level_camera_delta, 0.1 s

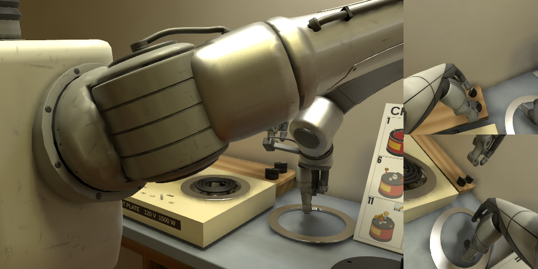R 226 364 831, 0 100 0, 33 0 94, 31, tips 14 18 123, 16 84 125, 7 47 80, -11 43 71. L 188 260 977, 14 99 1, -51 8 -86, 17, tips 16 -28 122, 17 -75 124, 7 -47 80, -11 -43 71. Base. Camera 412, 0 23 97, 100 2 0

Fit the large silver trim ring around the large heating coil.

R499497497500500500495t501505499i501495499m500500500r500500500 L506503495499500501500t500500500i500500499m500500499r500500500 B500500500
